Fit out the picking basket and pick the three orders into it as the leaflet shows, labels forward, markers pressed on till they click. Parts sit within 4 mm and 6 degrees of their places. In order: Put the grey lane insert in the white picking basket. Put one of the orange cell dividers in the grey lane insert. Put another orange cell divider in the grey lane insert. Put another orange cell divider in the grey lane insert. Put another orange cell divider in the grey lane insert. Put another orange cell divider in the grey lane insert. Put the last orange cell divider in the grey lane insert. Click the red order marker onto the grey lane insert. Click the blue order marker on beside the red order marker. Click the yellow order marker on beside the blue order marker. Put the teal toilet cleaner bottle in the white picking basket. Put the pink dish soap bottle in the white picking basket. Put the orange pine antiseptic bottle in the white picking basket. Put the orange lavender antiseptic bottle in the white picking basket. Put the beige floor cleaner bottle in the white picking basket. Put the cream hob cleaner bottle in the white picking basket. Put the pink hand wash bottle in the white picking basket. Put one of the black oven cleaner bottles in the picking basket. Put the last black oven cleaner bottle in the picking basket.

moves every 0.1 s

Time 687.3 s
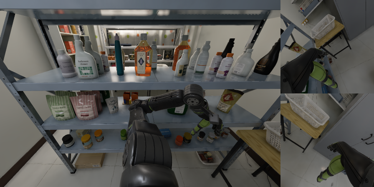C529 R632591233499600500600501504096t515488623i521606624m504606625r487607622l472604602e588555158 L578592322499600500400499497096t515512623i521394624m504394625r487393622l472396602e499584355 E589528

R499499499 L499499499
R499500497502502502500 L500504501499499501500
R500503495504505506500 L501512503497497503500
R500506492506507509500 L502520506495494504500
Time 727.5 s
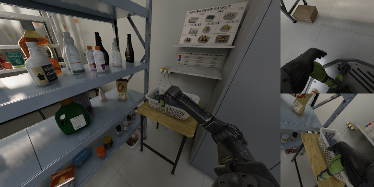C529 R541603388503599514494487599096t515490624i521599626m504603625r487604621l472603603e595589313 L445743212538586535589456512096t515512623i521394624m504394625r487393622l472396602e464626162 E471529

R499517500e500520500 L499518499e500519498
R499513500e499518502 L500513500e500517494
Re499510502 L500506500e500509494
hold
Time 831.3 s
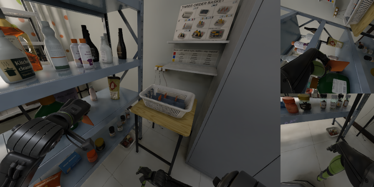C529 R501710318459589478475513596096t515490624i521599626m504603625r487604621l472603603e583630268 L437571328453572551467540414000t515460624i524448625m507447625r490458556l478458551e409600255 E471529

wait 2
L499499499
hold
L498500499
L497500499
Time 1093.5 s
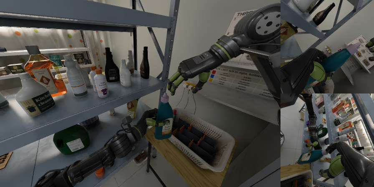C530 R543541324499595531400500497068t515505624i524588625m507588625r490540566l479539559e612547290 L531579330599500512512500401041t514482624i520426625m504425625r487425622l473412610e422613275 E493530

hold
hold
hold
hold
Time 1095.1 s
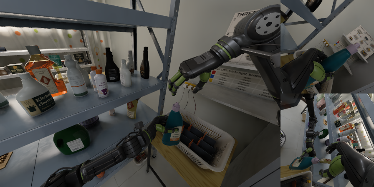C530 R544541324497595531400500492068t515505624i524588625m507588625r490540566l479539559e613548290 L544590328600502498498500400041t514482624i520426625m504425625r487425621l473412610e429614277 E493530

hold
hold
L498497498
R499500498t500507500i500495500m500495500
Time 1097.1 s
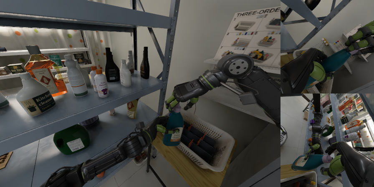C530 R544564327498595531400500491054t514513624i523581625m507581625r490540566l479539560e620559284 L545591328600502497497500400041t514482624i520426625m504425625r487425621l473412610e430614277 E493530

hold
Rt501506500i500494500m500494500
Rt501513500i500488500m500488500
Ri500488500m500488500
Rt500510500i500488500m500488500
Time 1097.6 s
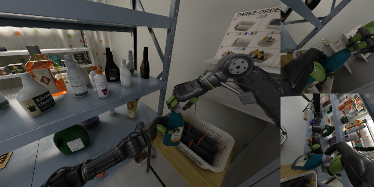C530 R544564327498595531400500491034t515523624i523571626m507571625r490540566l479539560e620559284 L545591328600502497497500400041t514482624i520426625m504425625r487425621l473412610e430614277 E493530

Rt500509500i500489500m500489500
Rt500508500i500494500m499500500
Rt500502499i500498499m500499499r500500499l500500499
Rt501511497i499495498m499495497r500500497l500500497
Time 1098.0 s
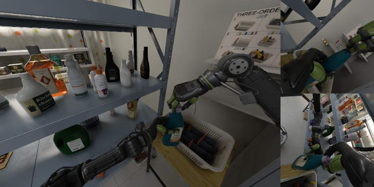C530 R544564327498595531400500491025t515527625i524566626m506568626r490540566l478539560e620559284 L545591328600502497497500400042t514482624i520426625m504425625r487425621l473412610e430614277 E493530

Rt502516494i498491496m500489495l501500497
Rt501513496i499493497m500492497r500500497
Rt501514496i499491497m500491497r500500497l501501497
Ri499491498r500500497
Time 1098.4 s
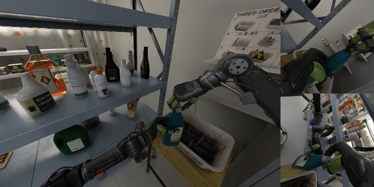C530 R544564327498595531400500491023t516527624i524565625m506566625r490540562l479539556e620559284 L545591328600502497497500400042t514482624i520426625m504425625r487425621l473412610e430614277 E493530

Rr500500497
Rr500500497l500500498
hold
Rr500501497l500501498
hold
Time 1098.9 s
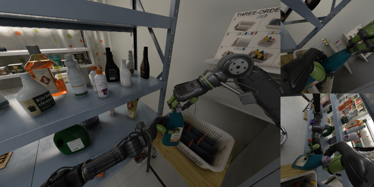C530 R544564327498595531400500491023t516527624i524565625m506566625r490541558l479541553e620559284 L545591328600502497497500400042t514482624i520426625m504425625r487425621l473412610e430614277 E493530

L499498499t504476495i501515497m501507498r500504499
Rr499501499l500501499 Lt501492499i500505499m500502499r500501500
L499498498t500501500i500499500m500499500r500499500
Lt500503500i499497500m500497500r500496500l500497499
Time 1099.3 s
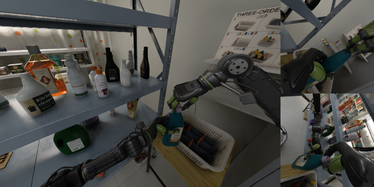C530 R544564327498595531400501491023t516527624i524565625m506565625r490542557l478542551e620559284 L545590328600502497497500400045t514484624i520424625m504424625r487424621l473412610e430614277 E493530

Rt500515496m500492498r500502499l500500499 Lt500504500i500495500m500495500r500495500l500496499
Lt501516499i500483499m500484500r500484500l500486494
Lt501513500i501485500m500487500r500487500l500488495
Lt501509500i501491500l500494497
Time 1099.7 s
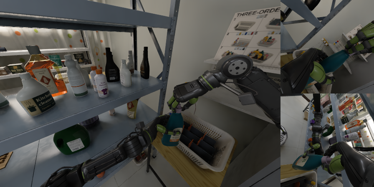C530 R544565327498595531400500491023t516527624i524564625m507565626r490543556l478542551e620559284 L545590328600502497497500400073t515498624i520409625m504410625r487410621l472400605e430614277 E493530

Ll500502501
Ll500505502
L498499499t500499500r501499500l500505502
L492499499l500504502
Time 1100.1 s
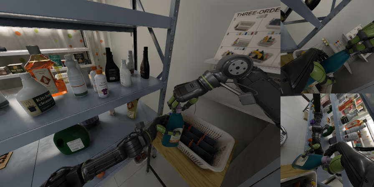C530 R544565327498595531400500491023t516527624i524564625m507565626r490543556l478542551e620559284 L544590328600502497497500400074t515498624i521409625m504409625r487408621l472405607e429614277 E493530

L485498499l500503502e485495500
R500497500501501500500 L479498499l500502501e480493499
R503497502501503500500 L476498499l500501500e478493497
R508498504500505500500 L475498499l500499500e477493496
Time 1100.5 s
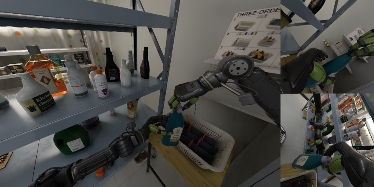C530 R545565328498595532400500494023t516527624i524564625m507565626r490543556l478542551e620559283 L535590328600502498498500400073t515498624i521409625m504409625r488408621l472408608e422612276 E493530

R512499506500506500500 L475499499e477493495
R517500510500509499500 L475500500500499500500e478494493
R520500513500511499500 L475502499
R524501516500513500500 L477506499501497501500
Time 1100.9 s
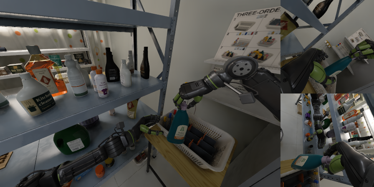C530 R554566334503595531400500509023t516527624i524564625m507565626r490543556l478542551e623560280 L525591329600502499499500400073t515498624i521409625m504409625r488408621l472407608e412609273 E493530

R528502519500515500500 L480508499501495502500
R532502520501516500500 L486508499501495502500
R534502522501517500500e507498489 L490507499501496501500
R535503524500518499500t499517495m499491496e504498493 L495504498
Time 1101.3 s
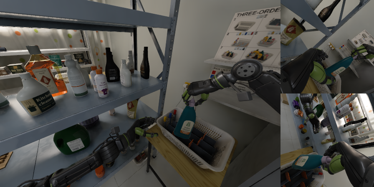C530 R568569344510595529406500533023t516527624i524564625m507565626r490543556l478542551e626560275 L519595329600505506506501400073t515498624i521409625m504409625r488408621l472407608e409612267 E493530

R536502525500518499500t499519495i499491498m499490496e503498496
R537502525501517499500t500521493i499490497m499489495 L498499499
R537502525501517499500t500522493i498489497
R537504524500517500500
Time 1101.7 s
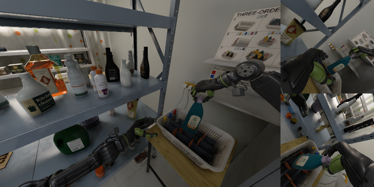C530 R586571356518595525418500557022t516527624i524564625m506565625r490543556l478542551e627560273 L519595329600505506506501400073t515498624i521409625m504409625r488408621l472407608e408613266 E493530

R536505524500516500500
R534507523501514499500
R531509523501512499500
R529511521501509499500
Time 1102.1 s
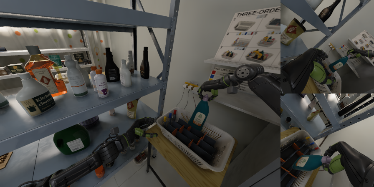C530 R601576367522595521431500573022t515527624i523564626m506565625r490543556l478542551e625561275 L519595329600505506506501400073t515498624i521409625m504409625r488408621l472407608e408613266 E493530

R525512518501507499500
R520512515501506499500
R516511511500504499500
R512509508
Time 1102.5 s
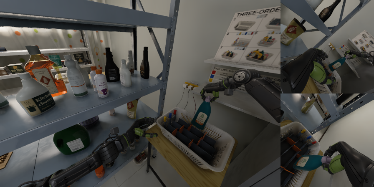C530 R611583374525595519437501578022t515527624i523564626m506565625r490543556l478542551e624562278 L519595329600505506506501400073t515498624i521409625m504409625r488408621l472407608e408613266 E493530

R508506506501501500500
R505503503501501500500
R502501501
R500499499
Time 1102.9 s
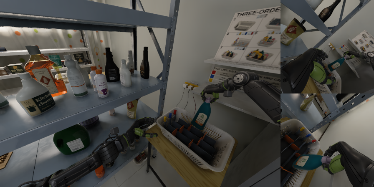C530 R613586376524595520438500578022t515527624i523564626m506565625r490543556l478542551e623563279 L519595329600505506506501400073t515498624i521409625m504409625r488408621l472407608e408613266 E493530

Rt500519494i499491497m500490496
R499496498t499515496i499493498m500492497
hold
hold
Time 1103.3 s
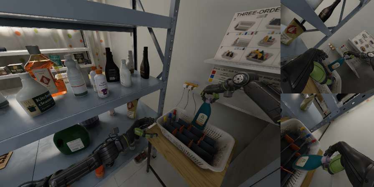C530 R614586376525595520438500578023t515527624i524564626m506565625r490543556l478542551e623564279 L519595329600505506506501400073t515498624i521409625m504409625r488408621l472407608e408613266 E493530

Rt500516495
R498495498
R498494498
R498494498
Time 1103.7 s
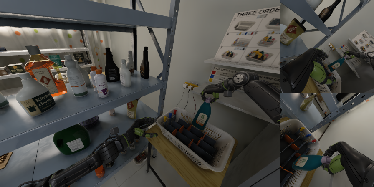C530 R613586376525595520438500578023t515527624i524564626m506565626r490543556l478542551e623563279 L519595329600505506506501400073t515498624i521409625m504409625r488408621l472407608e408613266 E493530

hold
hold
hold
hold
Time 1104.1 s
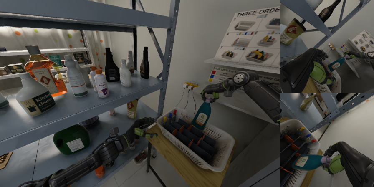C530 R613586376525595520438500578023t515527624i524564626m506565626r490543556l478542551e623563279 L519595329600505506506501400073t515498624i521409625m504409625r488408621l472407608e408613266 E493530

hold
hold
R499498497
R499500496500499500500
